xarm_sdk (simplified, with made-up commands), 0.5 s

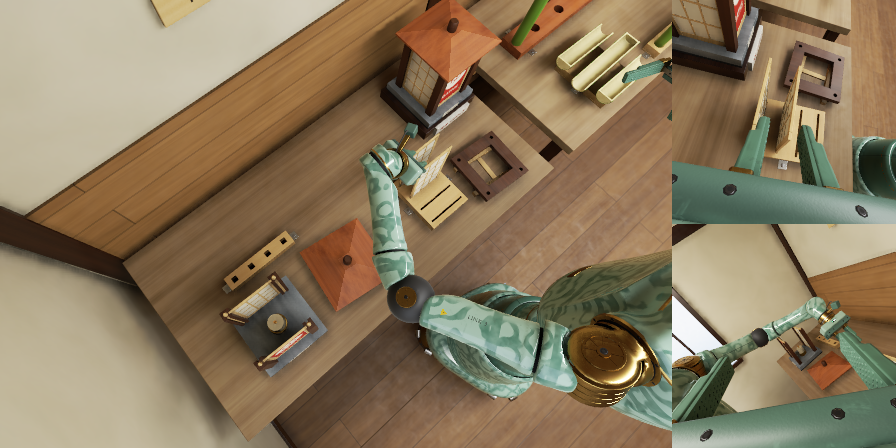R 393 -124 567, 15 99 -7, 92 -17 -35, 110. L 571 211 265, 13 -68 -72, -97 -24 4, 30. Base. Camera 249 607 1215, 26 -13 -96, -44 -90 1
right.set_servo_cartesian([393.1, -124.4, 567.5, -101.0, -68.8, 1.4])
right.set_gripper_position(850)
left.set_servo_cartesian([571.1, 211.4, 264.9, 176.6, -43.8, -73.9])
left.set_gripper_position(234)
base.move(0.0, 0.0, 0.0)

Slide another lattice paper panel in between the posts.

right.set_servo_cartesian([392.8, -124.4, 567.5, -100.9, -68.8, 1.4])
left.set_servo_cartesian([611.1, 179.5, 239.4, 176.1, -45.0, -73.0])
base.move(0.0, 0.1, 0.0)
